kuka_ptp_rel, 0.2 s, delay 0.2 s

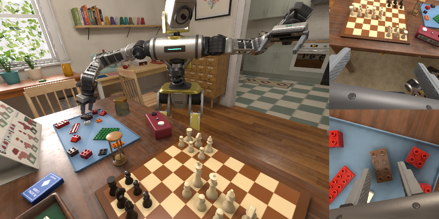R joints -20 79 5 113 -126 92 119, 311 -508 59, -4 -39 -92, -99 11 0, 46. L joints 102 126 -71 115 -46 80 -45, 266 434 352, 62 -50 -61, -65 -76 -4, 110. Torso joints 360. Base. Camera 986 155 428, -87 -23 -43, -23 97 -6

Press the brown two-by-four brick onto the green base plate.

R: PTP_REL {A1 2.75, A2 -1.39, A3 -3.82, A4 -1.86, A5 -1.75, A6 -1.33, A7 -1.16}
